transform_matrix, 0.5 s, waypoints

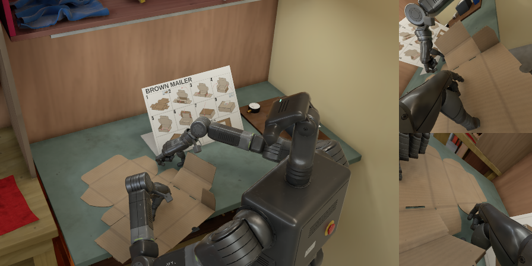R 622 -167 857, 7 1 -100, 69 72 6, 30, tips 16 16 107, 16 78 107, 6 43 74, -9 40 66, -21 39 59. L 479 31 863, 1 1 -100, -23 97 0, 68, tips 16 9 122, 15 -104 124, 6 -44 75, -10 -40 66, -21 -39 60. Base. Camera -401 859 2097, 52 -61 -59, -75 -67 3
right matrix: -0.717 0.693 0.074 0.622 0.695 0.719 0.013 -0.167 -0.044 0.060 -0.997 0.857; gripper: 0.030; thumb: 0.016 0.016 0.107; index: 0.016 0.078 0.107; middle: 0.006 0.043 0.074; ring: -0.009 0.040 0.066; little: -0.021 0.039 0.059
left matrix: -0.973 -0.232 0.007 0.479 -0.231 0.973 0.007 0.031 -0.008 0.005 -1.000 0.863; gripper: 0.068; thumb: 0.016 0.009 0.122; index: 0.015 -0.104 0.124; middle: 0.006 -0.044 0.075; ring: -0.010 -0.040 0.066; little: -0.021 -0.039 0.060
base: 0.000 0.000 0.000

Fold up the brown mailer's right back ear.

right matrix: -0.718 0.692 0.073 0.622 0.694 0.720 0.012 -0.161 -0.044 0.060 -0.997 0.847; ring: -0.010 0.041 0.065
left matrix: -0.972 -0.233 -0.011 0.476 -0.233 0.971 0.053 0.035 -0.001 0.054 -0.999 0.849; gripper: 0.053; thumb: 0.014 0.007 0.123; index: 0.017 -0.091 0.127; middle: 0.006 -0.043 0.075
